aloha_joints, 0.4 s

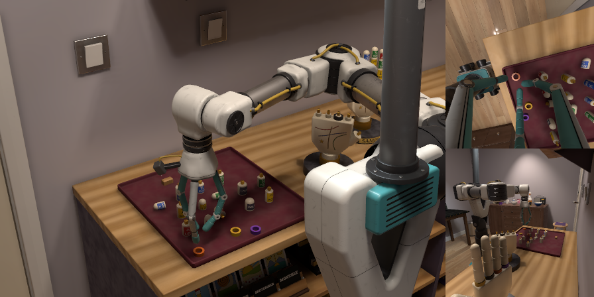R joints 97 20 -89 123 91 -90 150, 444 66 66, 0 0 -100, 69 -72 0, 28, tips 0 -38 200, 9 5 199, -10 6 200. Torso joints 263. Base. Camera -454 647 873, 71 -51 -49, -59 -81 -1
[1.697, 0.344, -1.558, 2.147, 1.589, -1.578, 2.612, 0.16, 0.000, -0.038, 0.200, 0.009, 0.005, 0.199, -0.010, 0.006, 0.200, 0.263, 0.000, 0.000, 0.000]

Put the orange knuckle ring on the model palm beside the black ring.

[1.654, 0.342, -1.602, 2.146, 1.523, -1.552, 2.613, 0.16, 0.000, -0.038, 0.200, 0.010, 0.006, 0.199, -0.011, 0.006, 0.200, 0.263, 0.000, 0.000, 0.000]
